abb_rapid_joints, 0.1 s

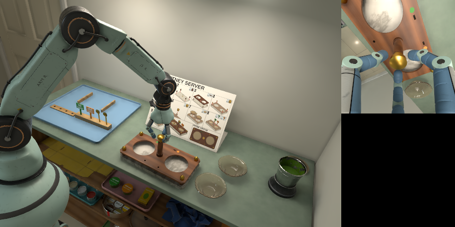R joints 37 30 100 5 46 19, 401 -307 157, 0 0 -100, 52 -86 0, 40, tips 0 -28 147, 24 14 146, -24 14 146. Torso joints 308. Base. Camera -315 -695 831, 74 36 -56, 48 -87 7
MoveAbsJ [37.2,30.1,100.1,4.5,45.6,18.6], vmax, fine, tool0;
g_MoveTo 40.2;
Set_thumb [0.0,-28.3,146.6];
Set_index [24.3,13.9,146.4];
Set_middle [-24.3,13.8,146.3];
Set_torso [308.0];
Set_base [0.0,0.0,0.0];

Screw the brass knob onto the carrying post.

MoveAbsJ [37.2,30.1,100.1,4.5,45.6,-10.8], vmax, fine, tool0;
g_MoveTo 40.0;
Set_thumb [0.0,-28.4,146.6];
Set_index [24.2,13.8,146.5];
Set_middle [-24.2,13.7,146.2];
Set_base [0.0,-0.2,0.0];
